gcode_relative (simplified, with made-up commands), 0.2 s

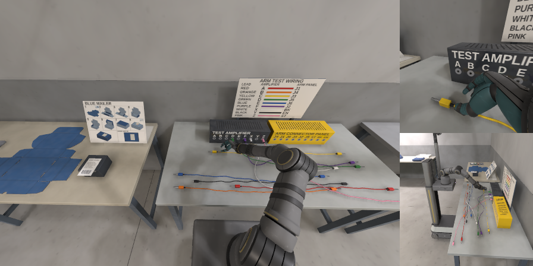R 613 28 43, 3 70 -71, 100 -4 0, 14, tips 12 20 105, 13 58 106, 5 36 62. Base. Camera 22 160 761, 71 2 -70, 3 -100 0

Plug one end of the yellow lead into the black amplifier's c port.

G91 G1 X-0.2 Y8.1 Z-3.4 A0.0 B0.0 C0.5 S14.2
